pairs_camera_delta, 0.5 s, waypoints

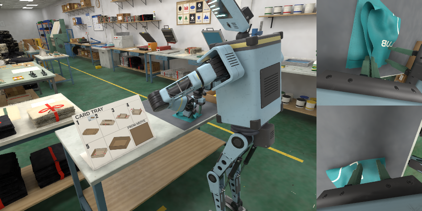R 302 51 1507, 0 94 35, 80 20 -56, 40. L 248 83 1426, 27 55 79, 54 -76 35, 2. Base. Camera 1474, -5 -92 -40

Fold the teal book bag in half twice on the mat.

R: position x=+0 y=+1 z=+0 rotation rx=-0.1 ry=+0.0 rz=-0.1 | L: position x=-3 y=-2 z=-3 rotation rx=-0.1 ry=+0.0 rz=+0.0 grip=+14 | base forward=+0 left=+0 turn_left=+0.0
